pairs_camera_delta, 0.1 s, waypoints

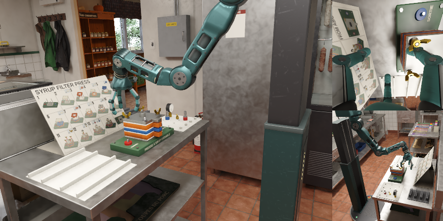R -195 -9 1175, 5 96 28, 40 23 -89, 93, tips 0 -54 153, 49 29 152, -46 27 152. Base. Camera 435, -4 -96 -27

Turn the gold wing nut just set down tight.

position x=+25 y=-8 z=+24 rotation rx=+0.3 ry=+0.3 rz=-0.4 grip=-3 thumb thumb_x=+0 thumb_y=+1 thumb_z=+0 index index_x=-5 index_y=-3 index_z=+0 middle middle_x=+1 middle_y=+0 middle_z=+0 | base forward=+0 left=+0 turn_left=+0.0
